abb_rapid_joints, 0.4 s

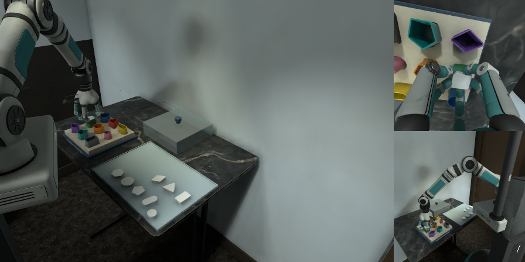R joints -69 52 84 1 44 1, 280 571 821, -1 0 -100, 39 92 -1, 38, tips 0 -26 146, 24 -8 146, 17 23 146, -15 22 146, -21 -8 146. Torso joints 681. Base. Camera 255 -662 1455, 37 77 -51, 91 -41 4
MoveAbsJ [-68.6,51.6,84.2,0.8,44.5,0.9], vmax, fine, tool0;
g_MoveTo 38.1;
Set_thumb [0.0,-25.8,146.0];
Set_index [23.5,-7.9,145.8];
Set_middle [17.4,22.6,146.1];
Set_ring [-15.4,22.0,146.3];
Set_little [-21.5,-7.5,145.9];
Set_torso [681.4];
Set_base [0.0,0.0,0.0];

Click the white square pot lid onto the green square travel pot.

MoveAbsJ [-68.7,52.6,83.7,0.8,44.1,0.9], vmax, fine, tool0;
g_MoveTo 22.9;
Set_thumb [0.0,-14.9,141.0];
Set_index [11.5,-2.9,139.9];
Set_middle [7.3,8.8,138.3];
Set_ring [-4.7,8.9,138.4];
Set_little [-9.2,-2.3,139.6];
Set_base [0.0,0.2,0.0];
